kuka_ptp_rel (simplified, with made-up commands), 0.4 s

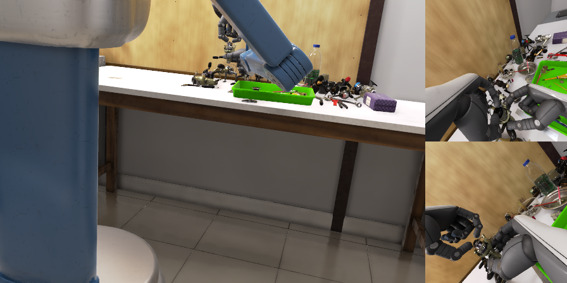R joints 28 41 -37 90 16 -11 122, 901 -222 891, 51 85 -12, 85 -52 -9, 23, tips 20 43 176, 33 87 178, 9 88 177, -15 61 79, -31 59 72. L joints 84 -4 -83 46 73 -59 25, 916 -210 952, -13 -5 -99, -88 47 9, 3, tips 16 -47 156, 34 -79 157, 9 -64 107, -14 -58 95, -30 -56 85. Torso joints 348. Camera -987 -666 1040, 93 24 -28, 27 -96 8

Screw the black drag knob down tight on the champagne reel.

R: GRIP(7.7)
L: GRIP(1.4)
L: SET_thumb({thumb_x -6.0, thumb_y 7.4, thumb_z 0.8})
L: SET_index({index_x 6.6, index_y -6.7, index_z 1.4})
